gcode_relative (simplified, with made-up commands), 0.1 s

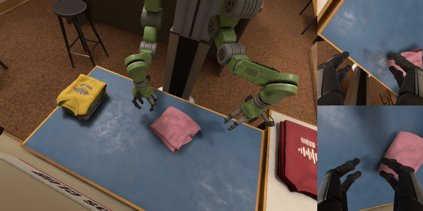R 469 -44 908, 7 21 -97, -10 97 21, 47, tips 18 -32 147, 18 32 147, -18 32 147, -18 -31 147. L 405 392 990, 5 -5 -100, 71 -70 7, 100, tips 18 58 147, 18 -58 147, -18 -58 147, -18 58 147. Base. Camera 861 155 1615, -50 -17 -85, -41 91 6

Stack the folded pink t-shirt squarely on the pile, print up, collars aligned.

T1 G91 G1 X-0.5 Y12.4 Z-3.4 A0.4 B0.8 C-2.9 S47.1
T2 G91 G1 X0.0 Y0.0 Z0.0 A0.0 B0.0 C0.0 S99.8
